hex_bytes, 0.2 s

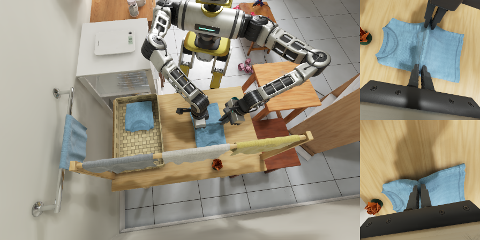R 91 825 322, 6 100 -5, -13 6 99, 7. L 213 821 338, -42 90 -11, -15 5 99, 8. Base. Camera 885, 0 92 39, 100 0 0

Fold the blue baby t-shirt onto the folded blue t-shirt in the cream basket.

7F87677298697FE815F3186175E74286B7F8805ED2800800800
